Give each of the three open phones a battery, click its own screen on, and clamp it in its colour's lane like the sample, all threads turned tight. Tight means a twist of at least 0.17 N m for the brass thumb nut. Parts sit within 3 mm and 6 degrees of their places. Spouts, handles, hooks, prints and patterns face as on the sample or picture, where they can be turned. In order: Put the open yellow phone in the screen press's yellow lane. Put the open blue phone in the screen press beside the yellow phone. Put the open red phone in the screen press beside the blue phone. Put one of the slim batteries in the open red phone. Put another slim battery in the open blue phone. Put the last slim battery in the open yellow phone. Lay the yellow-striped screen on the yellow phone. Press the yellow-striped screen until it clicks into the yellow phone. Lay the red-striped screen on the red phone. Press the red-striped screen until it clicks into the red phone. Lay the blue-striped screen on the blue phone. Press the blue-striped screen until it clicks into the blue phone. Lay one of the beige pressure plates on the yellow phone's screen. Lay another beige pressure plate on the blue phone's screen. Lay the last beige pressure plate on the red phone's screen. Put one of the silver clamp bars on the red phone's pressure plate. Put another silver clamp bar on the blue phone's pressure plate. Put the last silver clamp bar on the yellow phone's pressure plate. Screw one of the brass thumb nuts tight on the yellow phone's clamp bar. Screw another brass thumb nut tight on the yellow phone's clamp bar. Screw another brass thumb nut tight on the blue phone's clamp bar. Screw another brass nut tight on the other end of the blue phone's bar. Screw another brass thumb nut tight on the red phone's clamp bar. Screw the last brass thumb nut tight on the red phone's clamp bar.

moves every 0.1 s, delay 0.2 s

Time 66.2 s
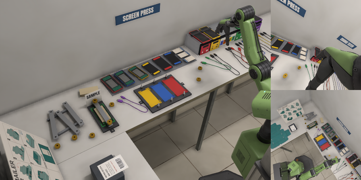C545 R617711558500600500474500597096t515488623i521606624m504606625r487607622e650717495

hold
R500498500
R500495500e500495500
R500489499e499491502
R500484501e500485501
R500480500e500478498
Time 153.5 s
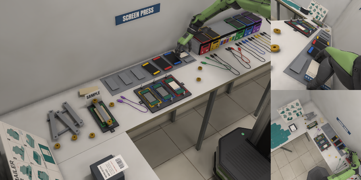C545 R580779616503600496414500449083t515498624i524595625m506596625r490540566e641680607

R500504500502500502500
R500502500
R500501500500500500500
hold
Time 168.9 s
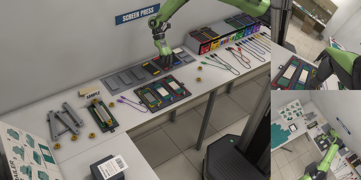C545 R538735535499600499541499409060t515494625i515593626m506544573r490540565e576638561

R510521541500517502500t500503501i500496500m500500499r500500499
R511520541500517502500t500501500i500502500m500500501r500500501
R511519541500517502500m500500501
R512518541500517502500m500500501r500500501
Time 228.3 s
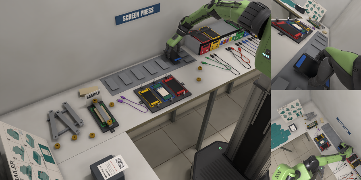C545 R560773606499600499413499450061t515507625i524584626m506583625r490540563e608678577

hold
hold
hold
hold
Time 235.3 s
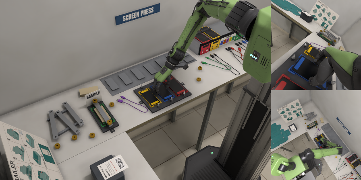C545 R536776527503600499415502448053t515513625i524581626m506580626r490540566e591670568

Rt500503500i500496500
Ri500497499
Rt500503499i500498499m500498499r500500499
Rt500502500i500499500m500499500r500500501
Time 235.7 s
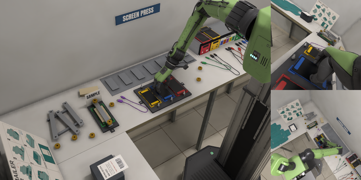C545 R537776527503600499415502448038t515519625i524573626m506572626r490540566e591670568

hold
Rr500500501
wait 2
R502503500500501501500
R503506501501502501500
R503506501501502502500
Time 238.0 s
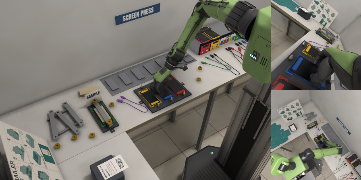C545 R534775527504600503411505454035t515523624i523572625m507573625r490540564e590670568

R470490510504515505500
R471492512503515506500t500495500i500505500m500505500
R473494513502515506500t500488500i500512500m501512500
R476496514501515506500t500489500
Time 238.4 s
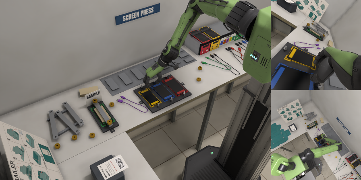C545 R522770531502600508403504475037t515521624i523573625m506573625r490540566e581665567

R478499515501516506500
R479501516501516506500m500502500
R480502516501515506500
R480503517501515505500
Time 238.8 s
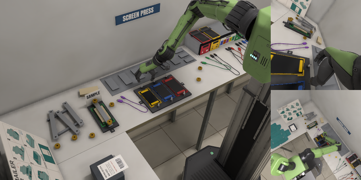C545 R511768538496599510400496498060t515510624i523584625m507584625r490540566e581669566

R481503517501516505500
R481503516501515505500
R484503513500512504500
R489502509500509502500
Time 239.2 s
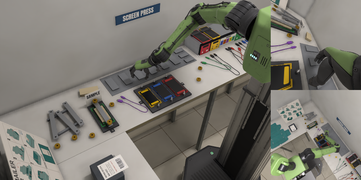C545 R503769546491599513403488522061t515509624i523584625m506585625r490540566e583678563

R494500504501505501500
hold
hold
hold
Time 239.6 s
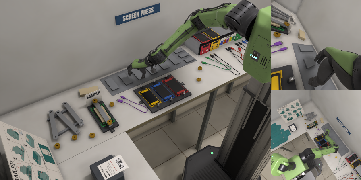C545 R499770549490598514407486532061t515509624i523584625m506585625r490540566e583684560

B503500500
B513500500
B527500500
B540500500
B550500500
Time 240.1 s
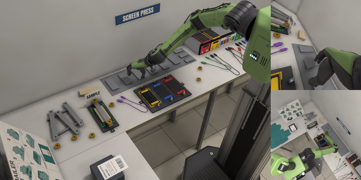C545 R499770549489598514407485532061t515509624i523584625m506585625r490540566e581684558

B556500500
B560500500
B560500500
B557500500
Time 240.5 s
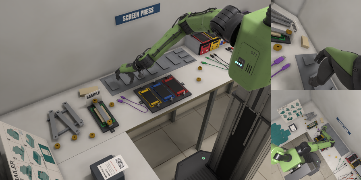C545 R479770538490598514406485532061t515509624i523584625m506585625r490540566e563684548

B549500500
B540500501
B527500500
B514500500
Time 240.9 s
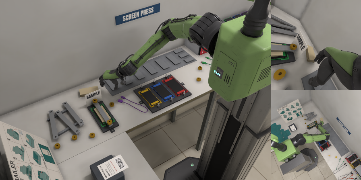C545 R458770525490598515406486532061t515509624i523584625m506585625r490540566e542684535

hold
hold
hold
R499500500
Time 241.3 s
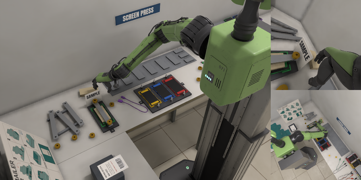C545 R451770521490598515406486532061t515509624i523584625m506585625r490540566e535684531

hold
hold
hold
R500500501
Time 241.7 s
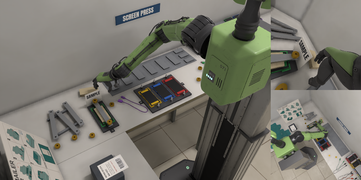C545 R451770521490598514406485532061t515509624i523584625m506585625r490540566e536684531

R495502503500503501500
R490504507500507501500
R485504510500512502500
R483503513500515502500
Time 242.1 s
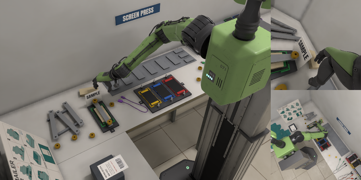C545 R451770522489598514407485533061t515509624i523584625m506585625r490540566e536685530

R482502513501516502500
R482501511500516501500
R482500508499516501500
R483499506499516501500
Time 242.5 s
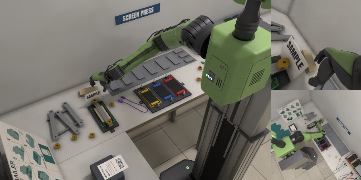C545 R444772527490598517417482552061t515509624i523584625m506585625r490540566e532693524

R485498503498516501500
R485498501497516500500
R486499501497516500500
R488500500496516499500
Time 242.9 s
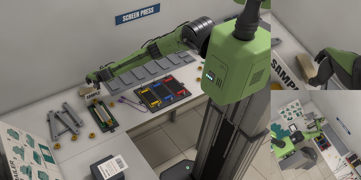C545 R437773530493598517432483571061t515509624i523584625m506585625r490540566e525699514

R490500499496516499500
R491500499496515499500
R493501500495515499500
R494502499495515499500
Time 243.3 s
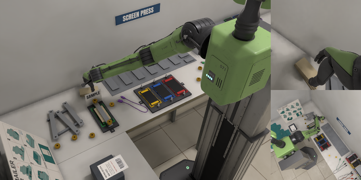C545 R431773529497599512452488587061t515509624i523584625m506585625r490540566e514701504

R497503499496512499500
R499502499497508500500
R500501500498504500500
hold
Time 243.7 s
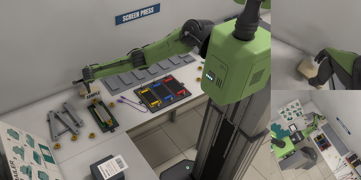C545 R429774529501600505471496596061t515509624i523584625m506585625r490540566e504698496

R501499500500500500500
hold
R500500500
hold
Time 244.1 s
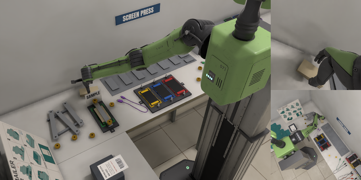C545 R429775529501600503475497597061t515509624i523584625m506585625r490540566e503698494

hold
R502502500
R503504500
R502507500499500500500
R501510500498500501500
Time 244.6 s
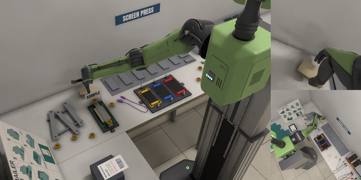C545 R429775529501600503475497597061t515509624i523584625m506585625r490540566e503698494

R500509500498500501500
R500506500
R500502500499500500500
hold
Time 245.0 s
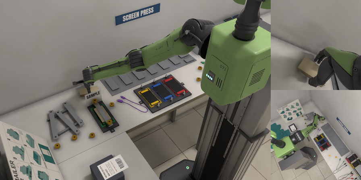C545 R429779529500600501475499597061t515509624i523584625m506585625r490540566e502698493

hold
Rt500505500i500495500m500496500
Rt500506500m500495500
Ri500495500m500495500
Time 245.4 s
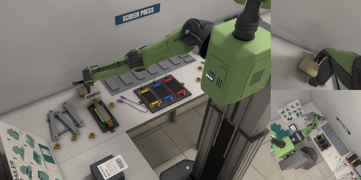C545 R429779529500600500475500597060t515509624i523584625m506584625r490540566e501697492

Rt500505500i500495500m500495500
Rt500504500i500495500m500495500
Rt500499500m500495500
Rt500502500i500499500m500499500
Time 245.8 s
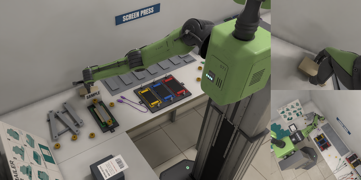C545 R429779529500600500475500597048t515515624i523578625m506578625r490540566e501697492

Rt501508499i500498500m500498499r500500498
Rt501512499i500498500m500498499r500500497
Ri500497500m500497499
Rt500511499i500494499m500495499r500500497
Rm500494499r500500497
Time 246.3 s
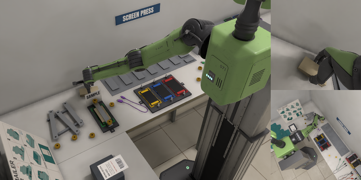C545 R429779529500600500475500597047t515516624i524578625m507578625r490540564e501697492

hold
Rr500500497
R500495499e500496500
R500487499e501488500
R501480500t501511499r500501498e501481501
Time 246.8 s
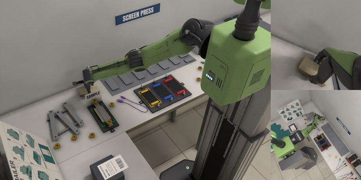C545 R429779529500600500475500597046t515516624i524577625m507577625r490540561e501697492

R501474500e502479502
R501471500e503478503
R501473500r500501498e502479502
R501477500e500479501
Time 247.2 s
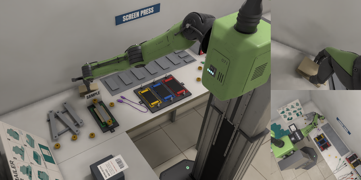C545 R429773529500600500475500597046t515516625i524577625m507577625r490541558e502690492

R501480500e499478499
R501485500e498479497
R501492500r500501500
hold
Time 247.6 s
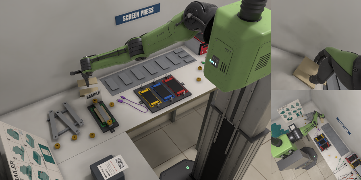C545 R429761529500600501475499597046t515516625i524577625m507577625r490542556e502680493

hold
hold
hold
R503502502501496501500
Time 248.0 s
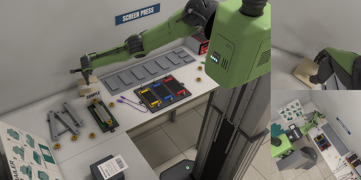C545 R429759529500600500475500597046t515516625i524577625m507577625r490543556e501677492

R506506505502492501500
R510510508504488501500
R513511510504485502500
R516512509504483502500
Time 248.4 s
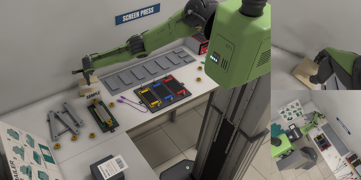C545 R431761530500600502469498595046t515516625i524577625m507577625r490543556e504679494

R517510507503483502500
R519509504503483501500
R521509501502482501500
R523508499501482500500t502511498
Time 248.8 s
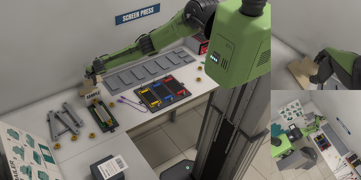C545 R437766534496600508447491584046t515516625i524577625m507577625r490543556e517683503

R524507497501483499500
R525506495500483499500
R527506494499482499500
R529505493499482498500
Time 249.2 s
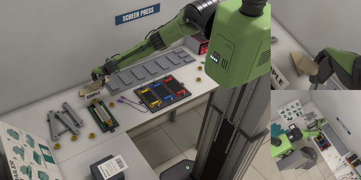C545 R447769534494599509427489567046t516516624i524577625m507577625r490543556e530682513

R529503492499482497500
R529502491499483497500
R530501491498483497500
R531500491498483497500
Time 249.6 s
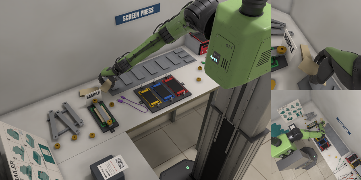C545 R458771531494600506411492544046t516516624i524577625m507577625r490543556e540677522

R532500492499483496500
R531499492499483496500
R532498491499483496500
R532497491498483496500
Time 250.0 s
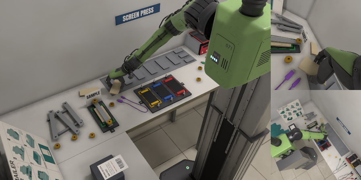C545 R470771527498600504403497523046t516516624i524577625m507577625r490543556e547671529

R532497491498483496500
R533497491499483496500
R534497492499483496500t500511499i499495500
R535497492498483497500
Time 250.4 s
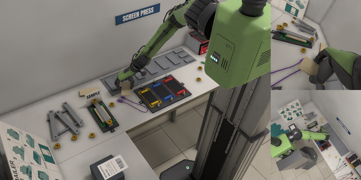C545 R483771523503600502400503497046t516516624i524577625m507577625r490543556e551664534

R537498491498482497500
R541500490498482498500
R543501490497484499500
R537501492497488500500
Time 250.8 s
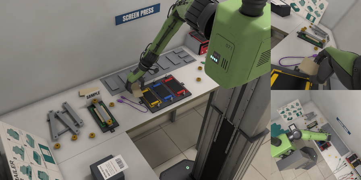C545 R501770519508600501406508467046t516516624i524577626m507577625r490543556e555658537

R528500495497491500500
R515500497
hold
R500499500500500500500
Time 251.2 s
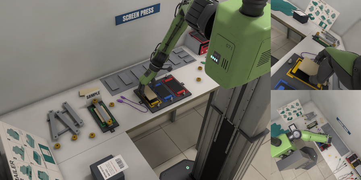C545 R517771515508600499414506449046t516516624i524577626m507577625r490543556e563656538

hold
hold
Rt499510498
hold
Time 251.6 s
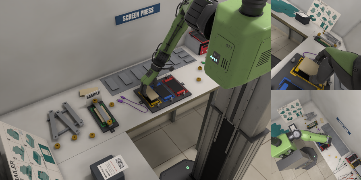C545 R518771515508600498415506448046t516516624i524577626m507577625r490543556e563656538

hold
R500505500500500502500
R501510501501500504500
R501511501501500504500
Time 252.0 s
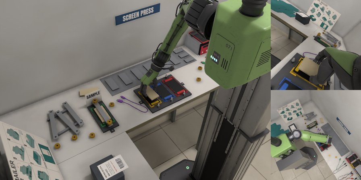C545 R518771515508600498415506448046t515516624i524577626m507577625r490543556e563656538

R501510499501500504500
R501508499
R500506500500500502500
R500505500500500502500
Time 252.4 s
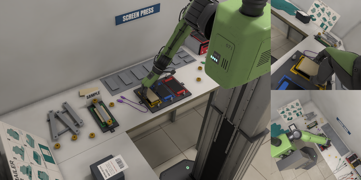C545 R518775515503600500415502448046t515516624i524577626m507577625r490543556e567662535

R500504500
hold
Rt501508499i500496499m500496499
R500500499t500503500i500499500m500499500
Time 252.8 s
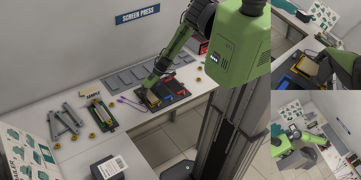C545 R518778515500600500415500448046t515516624i524577626m507577625r490543556e569664533

Rt500499500i500501500m500501500
Rt500498500i500502500m500502500
Rt500497500i500503500m500504500
Rt500496500i500505500m500504500
